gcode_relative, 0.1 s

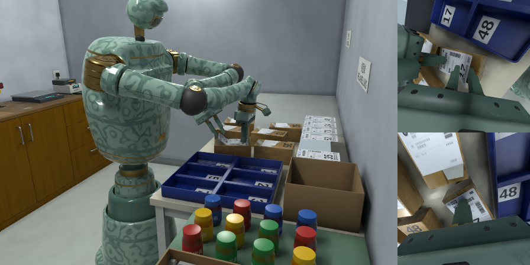R 478 84 79, -9 1 -100, -7 -100 0, 0. L 386 62 102, 57 -6 -82, -81 -21 -54, 20. Base. Camera 745 -1067 475, -35 89 -30, 93 36 -2

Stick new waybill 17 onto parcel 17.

T1 G91 G1 X0.0 Y0.0 Z0.0 A0.0 B0.0 C0.0 S0.5
T2 G91 G1 X-3.5 Y-1.3 Z6.7 A-0.4 B1.2 C0.0 S20.0
